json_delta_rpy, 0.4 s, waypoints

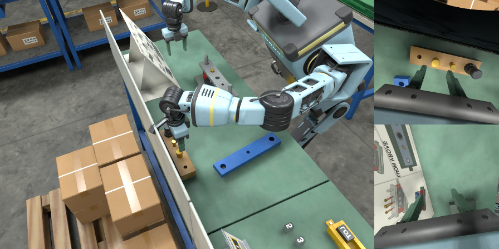R 499 -302 973, -1 0 -100, -99 -11 1, 70. L 640 242 960, 0 0 -100, 11 -99 0, 50. Base. Camera 744 922 1811, -14 -66 -74, -96 28 -7

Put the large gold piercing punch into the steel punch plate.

{"right": {"position": {"x": -0.2, "y": -0.3, "z": -0.3}}, "left": {"position": {"x": 3.8, "y": 4.0, "z": -0.4}, "rotation": {"roll": 0.2, "pitch": -0.2, "yaw": 0.0}}, "base": {"forward": -0.1, "left": 0.0, "turn_left": 0.0}}
